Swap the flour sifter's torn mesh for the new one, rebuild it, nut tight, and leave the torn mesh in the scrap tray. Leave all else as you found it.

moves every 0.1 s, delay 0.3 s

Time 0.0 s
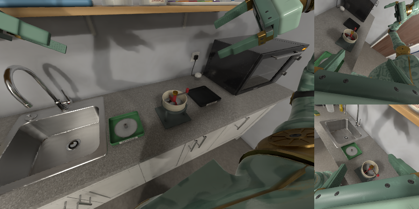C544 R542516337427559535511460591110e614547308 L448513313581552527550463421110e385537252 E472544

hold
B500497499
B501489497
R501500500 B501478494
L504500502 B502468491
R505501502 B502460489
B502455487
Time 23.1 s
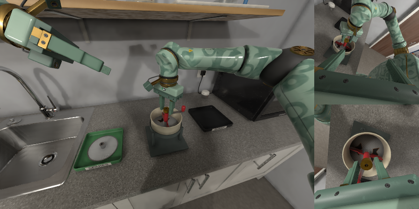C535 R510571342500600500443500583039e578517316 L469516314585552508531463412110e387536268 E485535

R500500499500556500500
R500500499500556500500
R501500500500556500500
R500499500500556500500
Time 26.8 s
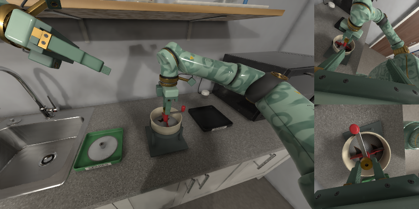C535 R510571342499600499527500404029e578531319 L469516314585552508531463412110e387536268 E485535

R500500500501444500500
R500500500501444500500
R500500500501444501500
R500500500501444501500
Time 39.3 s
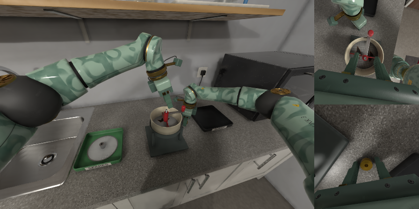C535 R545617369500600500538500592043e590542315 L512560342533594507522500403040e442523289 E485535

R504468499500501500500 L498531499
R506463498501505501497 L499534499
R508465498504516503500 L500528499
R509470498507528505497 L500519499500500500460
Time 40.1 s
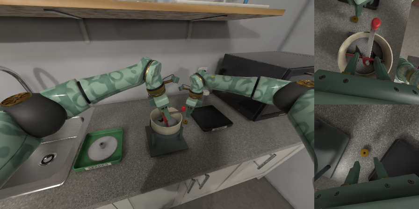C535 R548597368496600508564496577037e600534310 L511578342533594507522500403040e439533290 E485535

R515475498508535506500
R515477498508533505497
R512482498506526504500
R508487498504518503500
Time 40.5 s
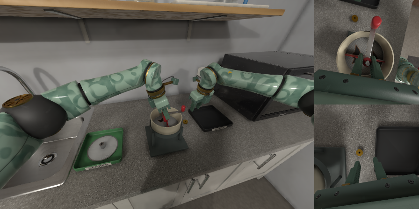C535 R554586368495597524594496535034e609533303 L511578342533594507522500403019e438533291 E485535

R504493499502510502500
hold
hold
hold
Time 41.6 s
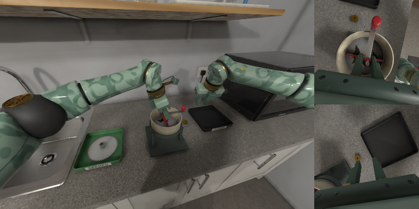C535 R559579367500594533600500500031e612532300 L511578342533594507522500403019e438533290 E485535

L500456499
L499454499
R499499499 L498455499
R492497495500498500500 L490462498500498500500
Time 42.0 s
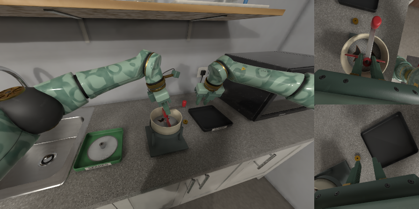C535 R559579367500594533600500500031e612532300 L511569342533594507522500403019e440527290 E485535

R484495491500495500500 L480472495500496500500
R472492485500491499500 L464485492500493500500
R463490480500489499497 L452495490500491500500
R459490478499488500500 L445500489500490500500e444508492
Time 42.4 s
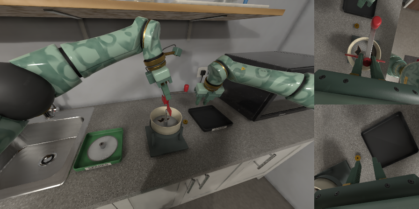C535 R557578366499594533600500502031e611531301 L508549341533594508524500403019e439515287 E485535

R459492477499487500500 L444501488499489500500e445509487
R460493477499487500500 L444502488499489500500e448504482
R462495478499488500500 L444502487499489500500e451504479
R470496483499491500500 L444501487499489500500
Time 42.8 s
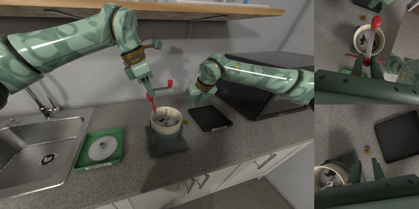C535 R544575359495595532599500516028e608530304 L491547338532594512535500406019e423516284 E485535

R480498488499494500500 L444502488499489500500
R490499494500497501500 L444502488500489501500
L444501488500489501500
L444501488499489500500
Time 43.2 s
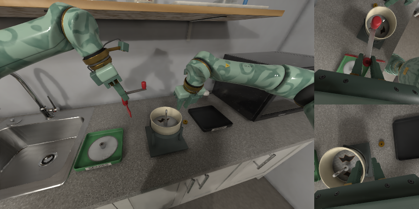C535 R528574351491595530595499532028e601527309 L468548333530594517550500413019e401518276 E485535

L444501488499489500500
L444501488500489501500
L444501488500489501500
L444501488500490500500
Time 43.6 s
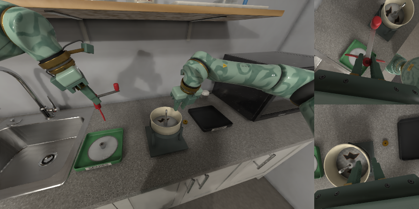C535 R526573349489595530594500535028e600527309 L441548327527594522565499424019e382521260 E485535

L444500488500489500500
L444500488500489501500
L445501489499489501500
L446501489499489500500
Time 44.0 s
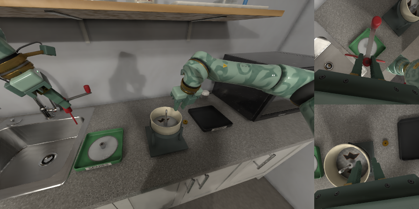C535 R526573349489595530594500535028e600527309 L417549322523594526576500435019e373523246 E485535

L448501489500490500500
L458500491500492501500
L471499493500494501500
L486499497
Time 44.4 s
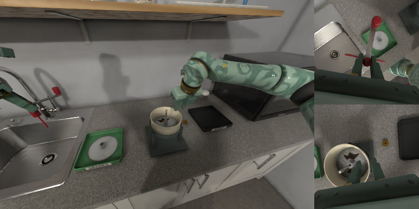C535 R526573349489595530594500535028e600527309 L396549318519594528585499447019e369525237 E485535

hold
hold
hold
L500499499
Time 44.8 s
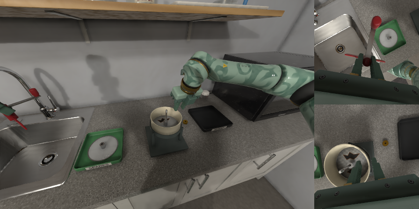C535 R526573350489595530594500535028e600527309 L382550315516594530589500454019e368526232 E485535

hold
R500504499
R500512499
R501520499
R501525499
R500523499
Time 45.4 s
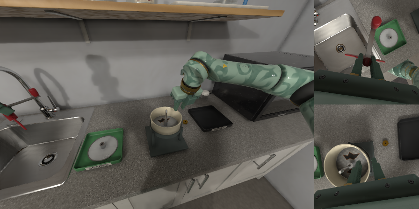C535 R525575349489595530594500535028e600529309 L382550315516594530589500454019e368525232 E485535

R500516499
R500509500
hold
hold
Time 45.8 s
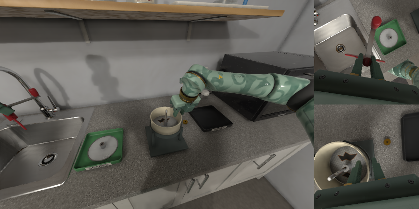C535 R526584349489595529594500535028e600533310 L382550315516594530589500454019e368525232 E485535

R500499499500500500473
hold
hold
hold
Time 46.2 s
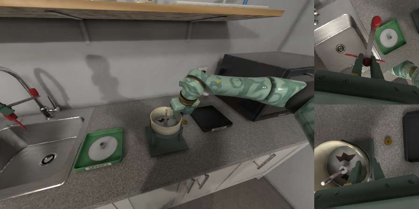C535 R526586349489595530594500535028e600534310 L382550315516594530589500454019e368525232 E485535

hold
hold
R501489500
R501477500
R500466499
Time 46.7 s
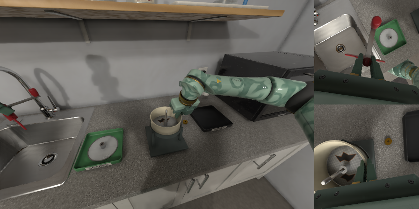C535 R526586349489595530594500535004e600534310 L382550315516594530589500454019e368526232 E485535

R500459499
R500456499
R500457500
R499462503
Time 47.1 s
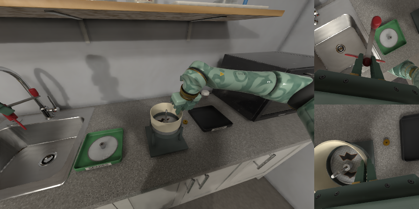C535 R526578349489595530594500535004e600530309 L382550315516594530589500454019e368525232 E485535

R498469509
R496482518
R495495528500501500500
R494507537
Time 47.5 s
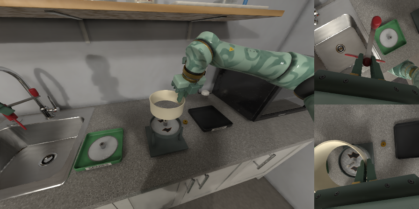C535 R525559350489595529594500535004e597520309 L382550315516594530589500454019e368525232 E485535

R492514543501501500500
R491522545501502500500
R492527544501502501500
R493532540
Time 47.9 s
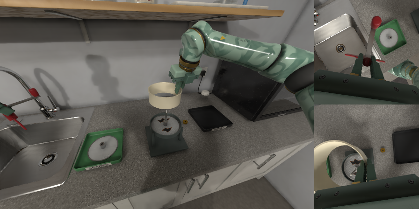C535 R523558363490595529594500534004e589520313 L382550315515594530589500454019e368526232 E485535

R494535536501501501500
R494539533501502500500
R494542531
R494544528501501500500
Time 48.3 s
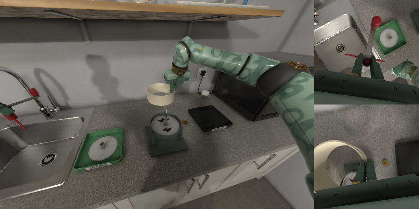C535 R520568379490595529595500532004e581525317 L382550315515594530589500454019e368525232 E485535

R495546526501502501500
R496547522
R497546518
R498541511501501500500
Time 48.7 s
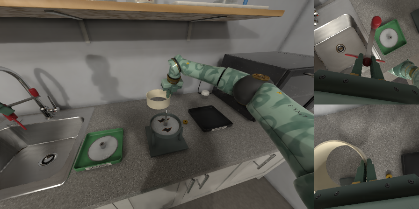C535 R518585393492595529596499530004e569535321 L382550315515594530589500454019e368525232 E485535

R499535504
R500525501
R501516500
R500507499
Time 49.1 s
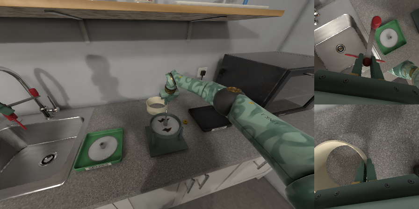C535 R516606401492595530596499528004e557547321 L382550315516594530589500454019e368525232 E485535

hold
hold
R500501499500500501520
hold
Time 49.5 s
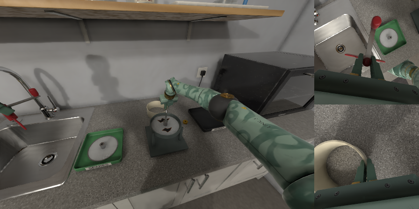C535 R516612401492595531596499528004e556550321 L382550315516594530589500454019e368525232 E485535

hold
hold
hold
R500500500500500500500
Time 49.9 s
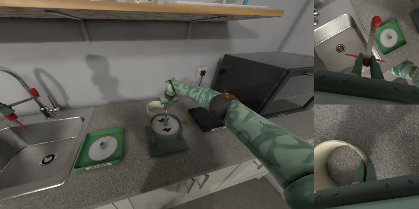C535 R516612401491595531596500528004e556550321 L382550315516594530589500454019e368526232 E485535

R500497500
R500488500
R500479499
R500468498
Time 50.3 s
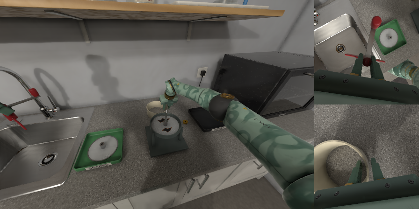C535 R516612401491595530596500528024e556550321 L382550315516594530589500454019e368526232 E485535

R500462496500500500503
R500460488500499500500
R498464477500498500504
R498468466501497500500
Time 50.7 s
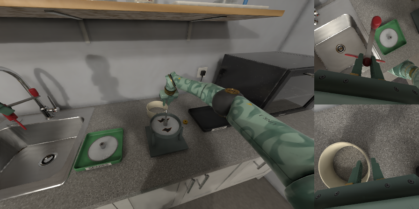C535 R516602400491595531596500528024e558546322 L382550315516594530589500454019e368525232 E485535

R497473458501496501503
R496475455501496501500
R496475454501496500504
R495475454501496500500
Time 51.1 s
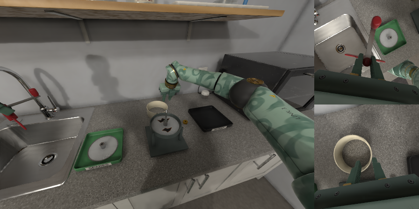C535 R515586387490594532595500531033e573535320 L382550315516594530589500454019e368526232 E485535

R495475454501496501503
R496475454501495501500
R496476454501495500503
R495478454501496500500
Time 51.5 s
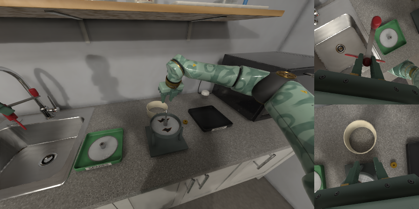C535 R513577371487593534593500536040e582531318 L382550315516594530589500454019e368526232 E485535

R495482456501496501500
R496489464
R498496475500498500500
R498499487
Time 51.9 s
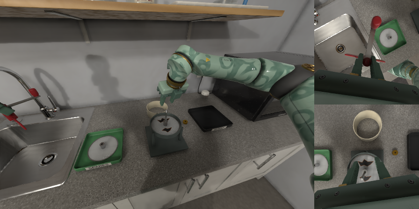C535 R511566350484592535590500543043e590524314 L382550315516594530589500454019e368526232 E485535

hold
hold
hold
R500511499
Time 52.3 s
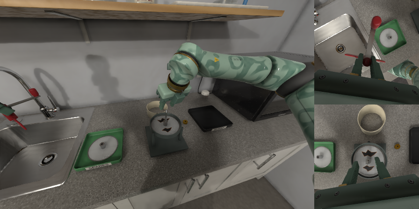C535 R510565343483592535590499544043e590523313 L382550315516594530589500454019e368525232 E485535

R500523500
R501532500
R501535500
R500537500
R500535500
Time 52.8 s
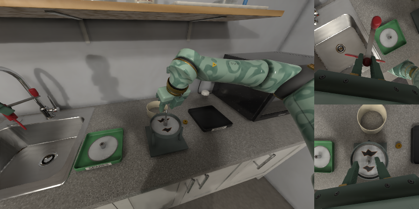C535 R510570343483592535590499544043e590526314 L382550315516594530589500454019e368525232 E485535

R500527499
R501518499
R500508500
hold
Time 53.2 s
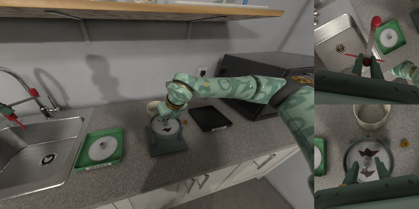C535 R510587343483592535590499544043e591535315 L382550315516594530589500454019e368525232 E485535

hold
R501499499500500501460
R501499499500500501460
R500499499500500500460
